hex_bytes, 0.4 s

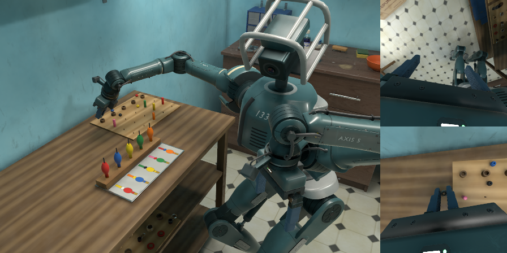R -401 726 1272, -47 86 19, 38 0 93, 15. L 175 541 536, 0 100 0, -33 0 94, 110. Base. Camera 822, -1 53 85, 100 2 0

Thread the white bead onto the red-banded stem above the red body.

5D944759F8547FF779FFF800800800800800800000800800800
